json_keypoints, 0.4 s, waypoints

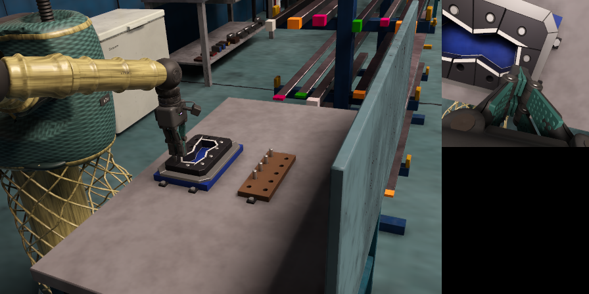R 542 -199 89, 2 -1 -100, -15 -99 0, 0. Base. Camera 1035 -1237 687, -29 84 -47, 95 29 -8
{"arm": {"points": [540.0, -197.7, 209.4, 544.0, -188.7, 89.3, 540.9, -208.5, 89.4]}, "base": [0.0, 0.0, 0.000]}

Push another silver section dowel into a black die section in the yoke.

{"arm": {"points": [539.9, -198.1, 192.7, 543.9, -189.3, 72.7, 540.8, -209.0, 72.8]}}
